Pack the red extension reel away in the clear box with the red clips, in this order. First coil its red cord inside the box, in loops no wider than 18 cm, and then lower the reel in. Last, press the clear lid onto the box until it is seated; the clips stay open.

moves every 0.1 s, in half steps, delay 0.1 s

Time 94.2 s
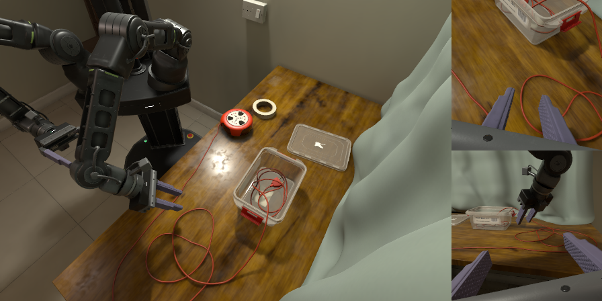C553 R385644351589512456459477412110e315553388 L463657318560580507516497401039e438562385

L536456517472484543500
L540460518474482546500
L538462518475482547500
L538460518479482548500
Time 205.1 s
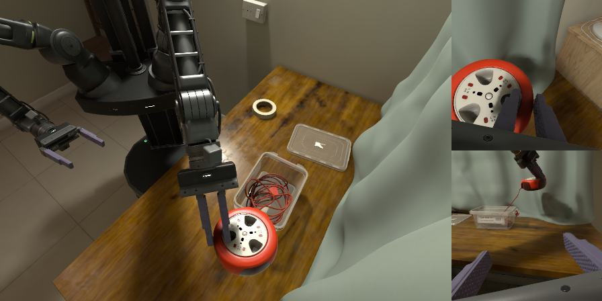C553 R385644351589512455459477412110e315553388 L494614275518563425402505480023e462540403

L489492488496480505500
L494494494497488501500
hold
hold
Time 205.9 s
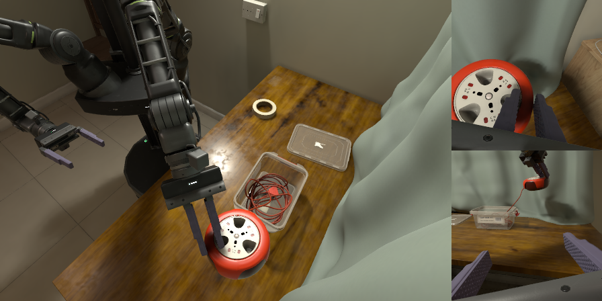C553 R385644352589512455459477412110e315553388 L493613273529563428407499462023e449544398

L558544516514476507500
L562548522515474505500
L562546528513474505500
L563542539511474504500
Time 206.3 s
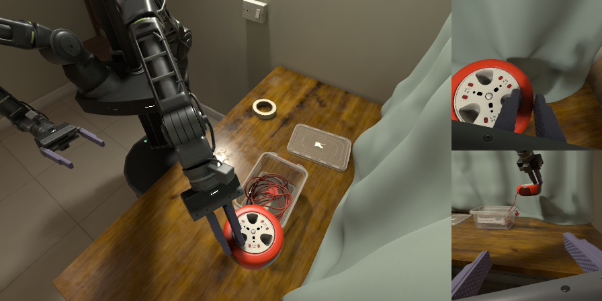C553 R385644351589512455459477412110e315553388 L504623275536572441416499446023e449551391

L561536549509474503500
L558530554506476500500
L554526559504478499500
L542522561504482499500
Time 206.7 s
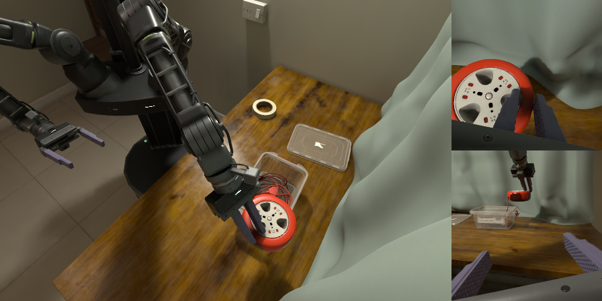C553 R385644352589512455459477412110e315552388 L518632285544577454427501431023e450555388

L532516562504486499500
L520510558503490499500
L511506555
L509504554502496501500
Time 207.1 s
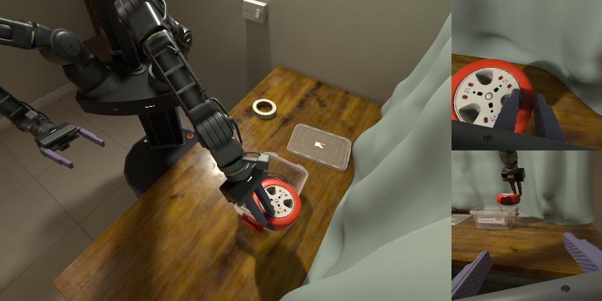C553 R385644352589512455459477412110e315553388 L525637299549578461436502424023e448551391

L509506554
L509506554500496500500
L507504553
L507504547503498499500
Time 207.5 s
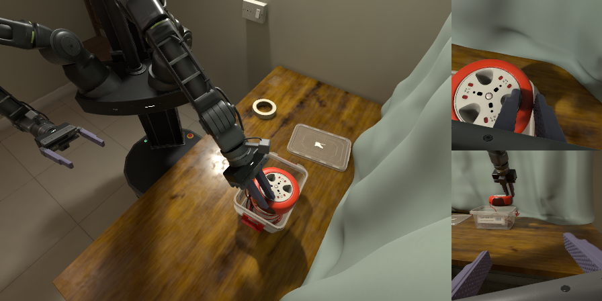C553 R385644352589512455459477412110e315553388 L527638310549578462438501422023e448545397

L507504541503498499500
L505500529
L500500517502498501500
hold
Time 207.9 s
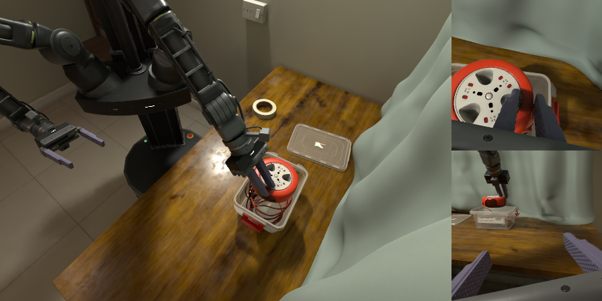C553 R385644352589512455459477412110e315553388 L528639317550578463438502421023e447543399

L501498503
hold
hold
L503512499
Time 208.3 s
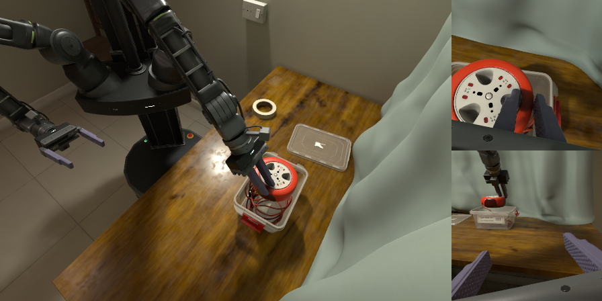C553 R385644352589512455459477412110e315553388 L528640318550579464439502421023e447543399

L506528494
L504536495
L501536498
L497536501
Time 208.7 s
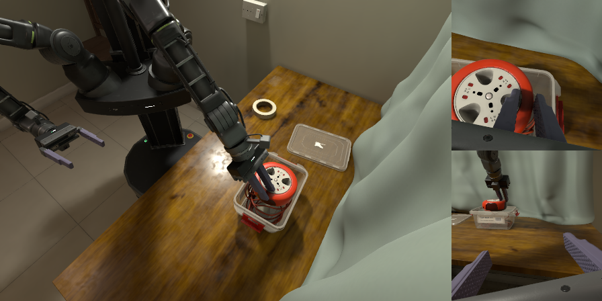C553 R385644351589512455459477412110e315553388 L529647316550579464439502421023e449547395

L499534502
L499536502
L499534502
L497518501
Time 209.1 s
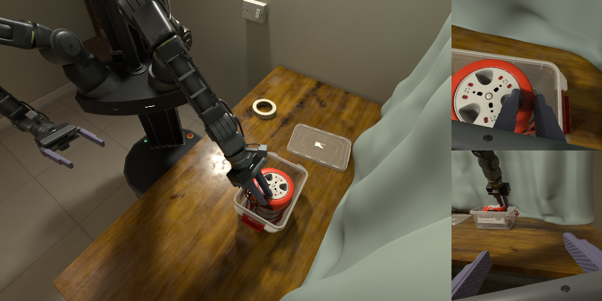C553 R385644352589512455459477412110e315553388 L529655316550579464439502421023e449550392

L499504502
hold
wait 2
L499502502
L499506502
